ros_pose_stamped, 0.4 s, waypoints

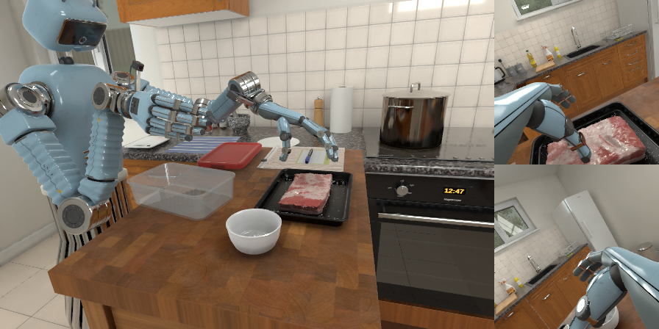R 549 -166 239, 79 53 -32, 57 -82 7, 108, tips 16 23 126, 25 155 127, 7 155 127, -11 156 122, -28 156 103. L 728 -23 107, -1 -34 -94, -99 12 -3, 103, tips 16 -59 127, 26 -176 117, 6 -181 122, -14 -177 115, -33 -165 94. Camera 847 -725 339, -31 89 -33, 95 31 -6
right_pose: {position: {x: 0.5489, y: -0.1664, z: 0.2388}, orientation: {x: -0.768, y: -0.262, z: -0.565, w: 0.150}}
right_gripper: {position: 0.1080}
right_thumb: {thumb_x: 0.0161, thumb_y: 0.0228, thumb_z: 0.1263}
right_index: {index_x: 0.0249, index_y: 0.1553, index_z: 0.1273}
right_middle: {middle_x: 0.0065, middle_y: 0.1551, middle_z: 0.1273}
right_ring: {ring_x: -0.0114, ring_y: 0.1558, ring_z: 0.1225}
right_little: {little_x: -0.0280, little_y: 0.1559, little_z: 0.1030}
left_pose: {position: {x: 0.7275, y: -0.0233, z: 0.1068}, orientation: {x: 0.653, y: -0.737, z: 0.126, w: 0.120}}
left_gripper: {position: 0.1034}
left_thumb: {thumb_x: 0.0160, thumb_y: -0.0587, thumb_z: 0.1275}
left_index: {index_x: 0.0262, index_y: -0.1757, index_z: 0.1169}
left_middle: {middle_x: 0.0059, middle_y: -0.1814, middle_z: 0.1225}
left_ring: {ring_x: -0.0137, ring_y: -0.1767, ring_z: 0.1148}
left_little: {little_x: -0.0331, little_y: -0.1646, little_z: 0.0944}

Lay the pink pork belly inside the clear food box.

right_pose: {position: {x: 0.5487, y: -0.1669, z: 0.2389}, orientation: {x: -0.768, y: -0.262, z: -0.565, w: 0.150}}
left_pose: {position: {x: 0.7306, y: -0.0340, z: 0.0198}, orientation: {x: 0.666, y: -0.743, z: 0.059, w: 0.040}}
left_thumb: {thumb_x: 0.0159, thumb_y: -0.0588, thumb_z: 0.1275}
left_index: {index_x: 0.0262, index_y: -0.1758, index_z: 0.1168}
left_ring: {ring_x: -0.0133, ring_y: -0.1761, ring_z: 0.1156}
left_little: {little_x: -0.0333, little_y: -0.1652, little_z: 0.0939}
